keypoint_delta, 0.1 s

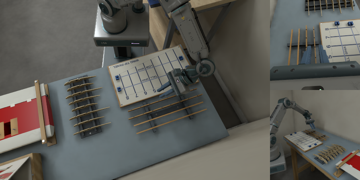R 113 721 274, -69 69 -23, -32 0 95, 20. Base. Camera 853, -1 93 37, 100 1 0

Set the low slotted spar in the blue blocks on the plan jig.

R499519499503502499502502499 B500500500
